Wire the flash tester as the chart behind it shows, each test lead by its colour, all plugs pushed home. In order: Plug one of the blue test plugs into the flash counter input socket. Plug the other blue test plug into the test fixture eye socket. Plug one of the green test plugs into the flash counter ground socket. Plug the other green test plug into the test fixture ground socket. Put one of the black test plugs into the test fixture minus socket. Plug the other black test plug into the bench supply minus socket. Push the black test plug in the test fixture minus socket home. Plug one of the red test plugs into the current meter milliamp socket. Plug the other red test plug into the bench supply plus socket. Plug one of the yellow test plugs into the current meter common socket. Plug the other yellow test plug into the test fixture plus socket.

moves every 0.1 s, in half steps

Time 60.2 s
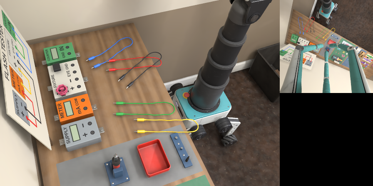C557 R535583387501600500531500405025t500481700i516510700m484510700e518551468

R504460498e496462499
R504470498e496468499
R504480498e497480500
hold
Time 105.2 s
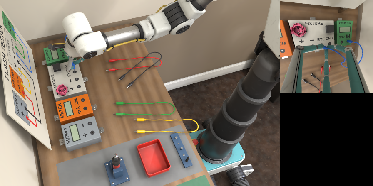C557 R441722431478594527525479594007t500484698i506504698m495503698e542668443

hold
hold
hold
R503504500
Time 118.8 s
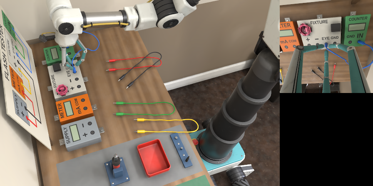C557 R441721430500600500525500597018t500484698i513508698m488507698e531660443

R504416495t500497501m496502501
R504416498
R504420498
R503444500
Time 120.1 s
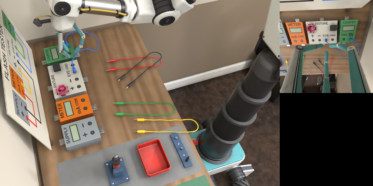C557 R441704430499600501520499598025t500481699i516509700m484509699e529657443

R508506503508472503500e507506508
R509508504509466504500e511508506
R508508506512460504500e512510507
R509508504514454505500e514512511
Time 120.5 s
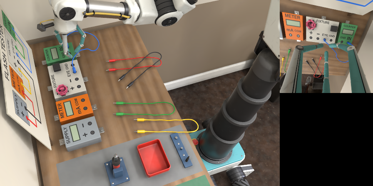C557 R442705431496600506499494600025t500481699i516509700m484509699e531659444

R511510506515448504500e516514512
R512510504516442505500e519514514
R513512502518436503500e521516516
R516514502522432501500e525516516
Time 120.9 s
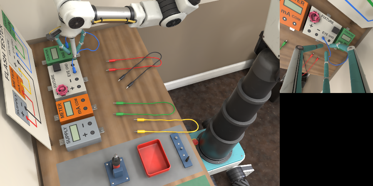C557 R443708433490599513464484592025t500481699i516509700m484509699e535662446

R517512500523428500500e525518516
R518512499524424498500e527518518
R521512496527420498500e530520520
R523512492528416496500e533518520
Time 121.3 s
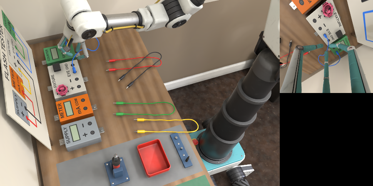C557 R445710434482596521426472562025t500481699i516509700m484509699e540666450

R527514490530412493500e536518522
R530514487533410492500e536518522
R530514483534408491500e538518523
R534512478536406489500e538518523
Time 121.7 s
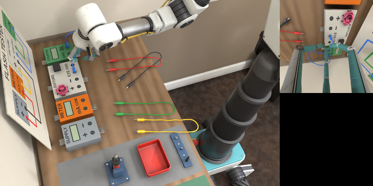C557 R449713432472592527405469506025t500481699i516509700m484509699e547670453

R536512475538406489500e539516524
R540512473540404487500e542516524
R543512472541404486500e542514524
R546510469542404487500e542514524
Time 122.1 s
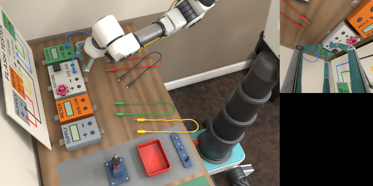C557 R455715428462588529419483444025t500481699i516509700m484509699e555673458

R548510466542406487500e542512524
R552508464544408485500e542512524
R554508461545408486500e542510524
R557506460544410488500e541508526
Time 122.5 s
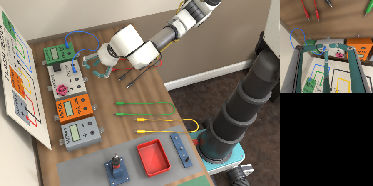C557 R464717421452584527465510407025t500481699i516509700m484509699e563675462

R557506460544412488500e542506527
R559504461543416489500e540504523
R559504461543420489500e540504523
R559502461540422490500e538502523
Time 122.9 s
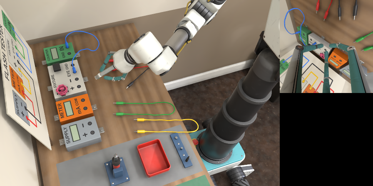C557 R473718414445581521518536409025t500481699i516509700m484509699e571676466

R558500463539426492500e538502523
R556498465536430495500e536500522
R556496465535434496500e534500521
R556496469532440497500e532498521
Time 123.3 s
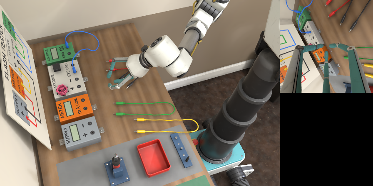C557 R483718407440579514556554437025t500481699i516509700m484509699e577677469

R552496471530444497500e528498519
R546496475527448498500e527498518
R542496477526454499500e522498517
R538494479523460500500e521496516
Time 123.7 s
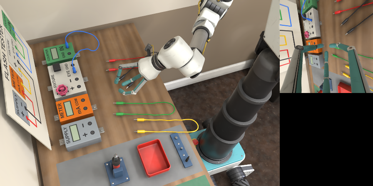C557 R492718402438578507573561470025t500481699i516509700m484509699e582677472

R534494481520464500500e518496513
R529494484516470499500e518496513
R527494488513476500500e513498512
R520496490509482502500e510498510
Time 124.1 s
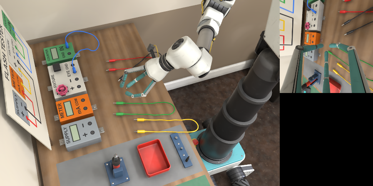C557 R497717398437578503577563492025t500481699i516509700m484509699e585676474

R514496491506488502500e507498508
R509496494503494500500
hold
hold
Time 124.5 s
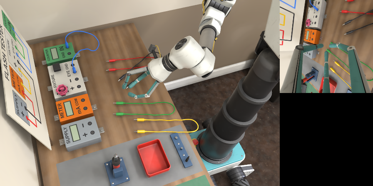C557 R499717397437578501578563498025t500481699i516509700m484509699e586676474

hold
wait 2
R500500500
hold
hold
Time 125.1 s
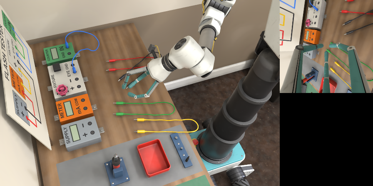C557 R499717398437578501578563498025t500481699i516509700m484509699e586676474

hold
R502532497
R502566497
R503588500
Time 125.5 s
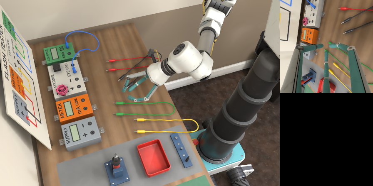C557 R499725397437578502578563498025t500481699i516509700m484509699e587676474

R503586500
R503558500
hold
R502504497
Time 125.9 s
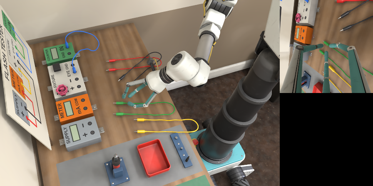C557 R499734397437578502578563498025t500481699i516509700m484509699e588676475

hold
hold
R489508502502496501500
R475518504500494503500
R465526506500492503500
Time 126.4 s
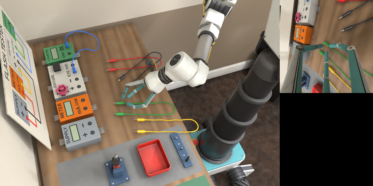C557 R497736398436577501577564500025t500481699i516509700m484509699e587676475

R465526506499492502500
R472528504500494500500
R480532500
R490532497
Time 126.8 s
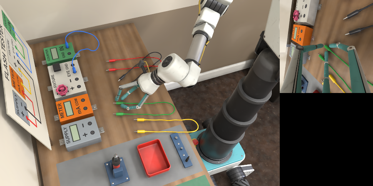C557 R491742399436577498577564502025t500481699i516509700m484509699e583675476

R497528498
R503522500i501503501
Rt500505500i496503501m502502502
Ri497504502
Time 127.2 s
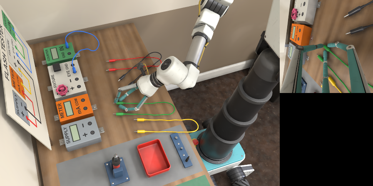C557 R490744398436576498576565502018t500482699i514502697m486502697e583676475

Rt500505500m502504502
Rt500499500i497504502m503504502
Ri501507502m503504502
Rm499506502
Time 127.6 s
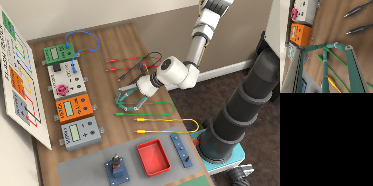C557 R490744398435576498576565502014t500483700i512500698m489500698e583676475

Rt500507498i496504500m503504500
Rt500510497i491502498m506502498
R502508501m507502499
R502500501t500507498i492501499
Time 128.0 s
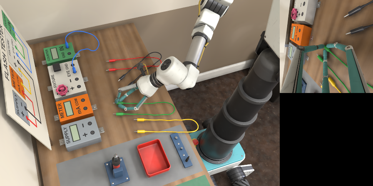C557 R490744398435576498576565502011t500485699i511501697m490501697e583676475

R503494502i493501499m507501499
R504486501t500505499i493500499e505500504
R504478501i492498498m508499498
R504468498i491497497m509498497
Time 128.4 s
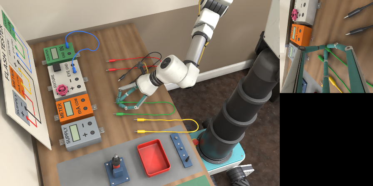C557 R490742398436577498577564502009t500490698i511503699m490503698e583676476

R501470498t500501500
hold
Rm509497497
R501496498
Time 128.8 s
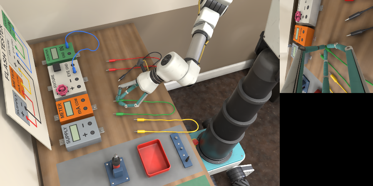C557 R490739398436577498577564502009t500489698i510502699m490503698e583675476

Rt500501500
Rt500500501
R499482504i490498496
R493452512499496502500
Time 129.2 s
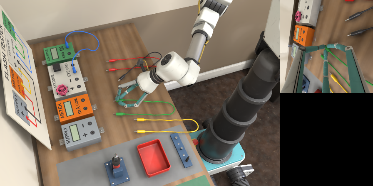C557 R490738399436577498577564502009t500489699i510502698m490502698e583675476

R482418524499492504500t500500499i491498497m509498497
R475392534499490504500i492498497m509499497
R463390550499488504500
R447406571499488504500e468438586
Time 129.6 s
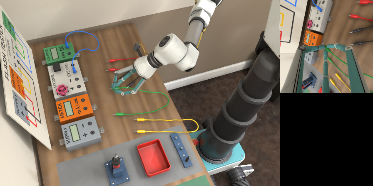C557 R485721404435575494575566506009t500489698i510502698m490502698e578669486

R431438589499486504500t500501500i491498497m510498496e471424596
R420468600500486507500
R415486607500486507500m509499497
R413494610500486507500i491499497
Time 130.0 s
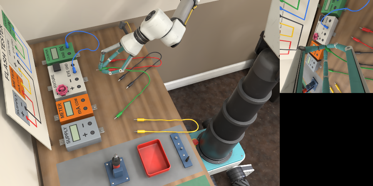C557 R471713422433573488572568512009t500489698i510502698m490502698e573655503

R413496610500488507500
R413498610498488506500e483420557
R414502608498488506500e482430544
R413506607500486507500e478440533
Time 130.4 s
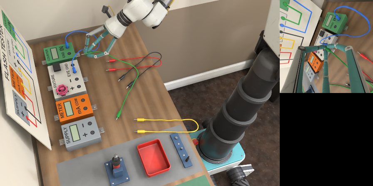C557 R454714442432570481568571517009t500489698i510502698m490503698e569640514

R420526590500488507500e478470513
R435556561500488507500i490498497e482512487
R457580531500490507500
R477584508
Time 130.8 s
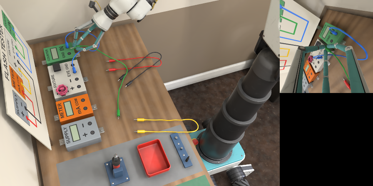C557 R441723454430567475564574522009t500489698i510502698m490503698e565640513

R490568497t500504499i492499498m508499498
R498546496
R501526498
R504510498t500503499i491497497
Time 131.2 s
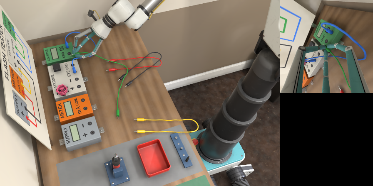C557 R439732454430566475562575523008t500491698i510503698m490503698e565647508

Ri491498498m509498498
hold
hold
R506508499t500503499i493500498m507500498
R509510502t500498500i498503499m502503499
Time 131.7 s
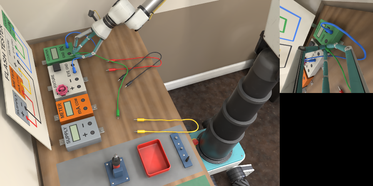C557 R439733454429566475562575523008t500490698i510502699m490501699e566647507

R513514502t500494501i504506501m496506501
R516514502t500493501i505508501m495508501
Rt500494501i506510502m494510502
Rt500499500i499502501m502502501
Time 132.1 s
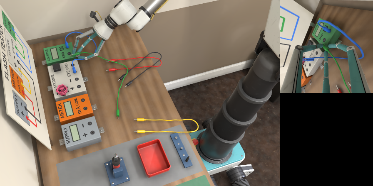C557 R441734455429566475562575523024t500479700i515508699m485508699e567648507

Rt500501500
Rt500501500i496497500m504498500
Ri496497500m505497500
Ri496497500
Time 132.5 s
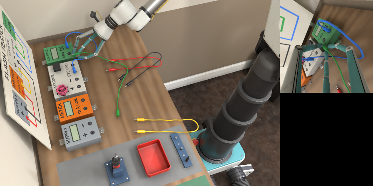C557 R441734455429566475562575523018t500478700i511506700m490506700e567648507

Rt500504499i497498499m503498499
Rt500510497i492495496m508495496
hold
Rt500510498i493496497m507496497
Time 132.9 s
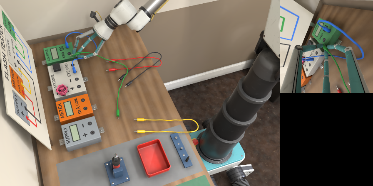C557 R441734455429566475562575523011t500480699i507504698m493504698e567648507

R505494496t500510498i492496497m508495497
R507486498t500511497i491495496m509494496
R506480499t500512497i490494496m511494496
R504476498500500497500t500512496i491493496m510493495
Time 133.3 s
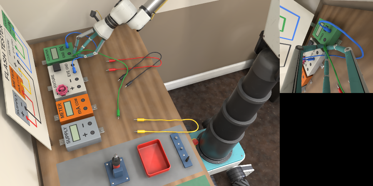C557 R441733455430567475563575523007t500482699i504504697m496504698e567647508

R500472497492508491500t500513496i489492495m512492494
R498468496480518483500t500514496i488491495m513491494
R498472496470530473500t500515495i487491494m514490493e469462514
R496474495464538465500t500516495i485490493m515489493e464462511
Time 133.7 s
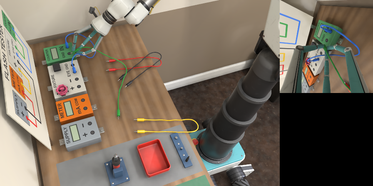C557 R441728454434570474571570508006t500483699i504504697m496504698e563641511

R495478494462542461500e461468506
R494478495463546460500
R494478495464548458500
R492478494466550459500
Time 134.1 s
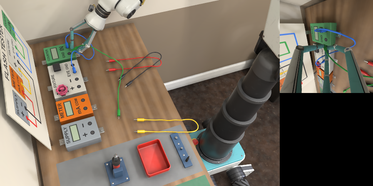C557 R440726454445579474583548471006t500484699i504504697m496504698e557637512

R489480494468550459500
R487482498471552458500
R486482499473552460500
R484484498474554458500
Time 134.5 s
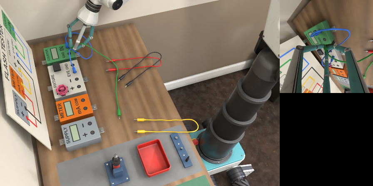C557 R438723453458587473576518438006t500483699i504504697m496504698e551637508

R483486500477556458500
R483486500479556457500
R482488501483558460500
R480488503486558459500
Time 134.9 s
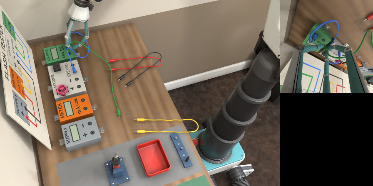C557 R435722454472592473550490414006t500483699i504504697m496504698e542639501

R482490501487560460500
R480490503490558460500
R482492501493556462500
R483492502497550468500
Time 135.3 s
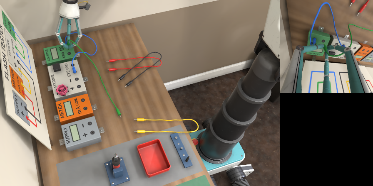C557 R432721454487596474511475404006t500483699i504504697m496504698e533639490

R487494500499542472500
R490494503500534477500
R494496501500522487500
R500496500
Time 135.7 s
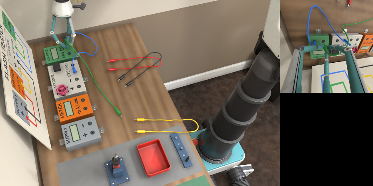C557 R430721455495597475484474405006t500483699i504504697m496504698e525638482

hold
hold
hold
R507510498495500506500
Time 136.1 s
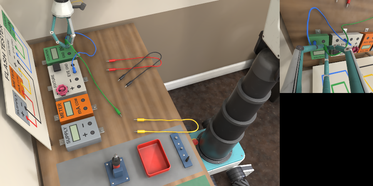C557 R430721455495597475483474405006t500483699i504504697m496504698e525638482

R511522498490500513500
R513528500490500513500
R508524499
R504516498498500503500
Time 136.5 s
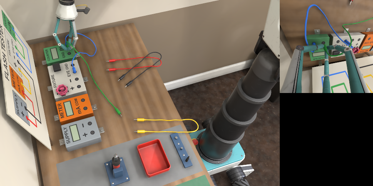C557 R431725455489595470485469406006t500483699i504504697m496504698e530641485

R502510497
R501504498
R504504498
R504502498
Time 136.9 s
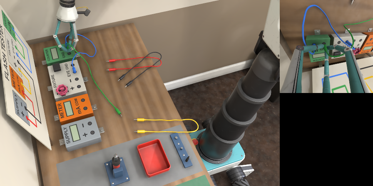C557 R431728455489595470485468406006t500484699i504504697m496504698e530642484

R504504498
hold
hold
hold
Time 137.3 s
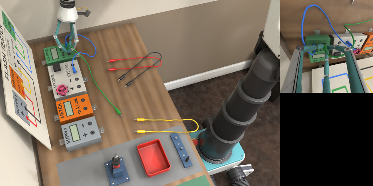C557 R431728455489595470485469406006t500484699i504504697m496504698e530642484

R503506500t500523491i476484487m525484486
R503512500t500526490i473483485m528482484
R506516499i472482484m529482483
R506514499
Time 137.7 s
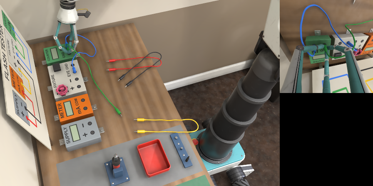C557 R431730455489595470485468406005t500485698i503504697m496504698e530642483

R507516498
R507516498
R507516498
R507516498
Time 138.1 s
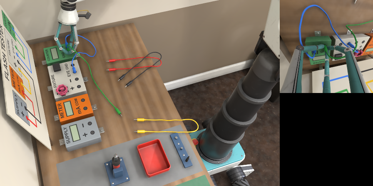C557 R431731455488595470485469406005t500485698i503505697m497505698e530643483

hold
hold
hold
R504506498t500522492i476483487m526483486
R503498500t500512497i490491495m512491494
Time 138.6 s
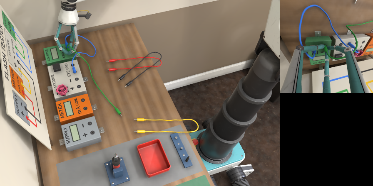C557 R431731455488595470485469406005t500486697i503505697m496505698e530643483

R503498500t500501501i506500501m496500500
Rt500497502i512503502m490504501
Rt500497502i512503503m489503502
R504496498502500501500i508503502m491503502
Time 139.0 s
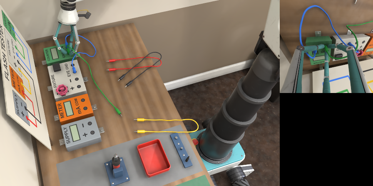C557 R431731455489595470485469406018t500485699i514507699m487508699e530643483

R504488495512500501500t500496502i502501501m498501501
R504478495523500500500i499500499
R502468494530502500500t500497501
R502462494533502500500t500500499m501500499
